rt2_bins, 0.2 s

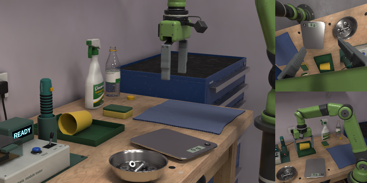R 244 308 1125, 0 0 -100, 0 100 0, 104. Camera -223 1440 1359, 44 -87 -23, -89 -46 2

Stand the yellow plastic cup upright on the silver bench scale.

0 128 128 128 128 128 128 0
